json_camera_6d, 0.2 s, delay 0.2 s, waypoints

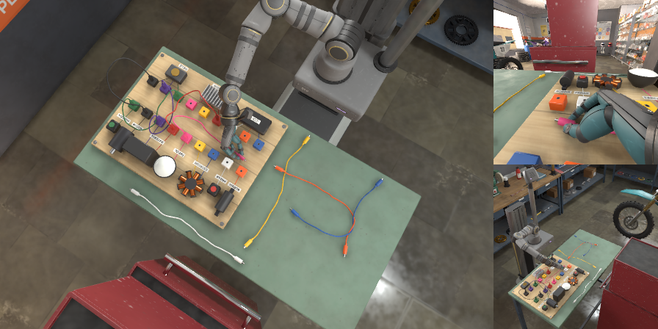R -28 -34 1191, 51 65 57, -69 70 -18, 1, tips 14 29 104, 15 48 106, 5 37 56. Base. Camera 1159, 0 -24 -97
{"arm": {"position": [-0.028, -0.034, 1.191], "rotation": [0.513, 0.303, -0.804, -0.692, 0.699, -0.178], "gripper": 0.001, "thumb": [0.014, 0.029, 0.104], "index": [0.015, 0.048, 0.106], "middle": [0.005, 0.037, 0.056]}, "base": [0.000, 0.000, 0.000]}

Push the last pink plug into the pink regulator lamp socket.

{"arm": {"position": [-0.029, -0.045, 1.147], "rotation": [0.513, 0.304, -0.803, -0.692, 0.700, -0.177], "gripper": 0.000, "thumb": [0.014, 0.038, 0.102], "index": [0.015, 0.039, 0.103], "middle": [0.005, 0.038, 0.053]}, "base": [0.000, 0.000, 0.000]}
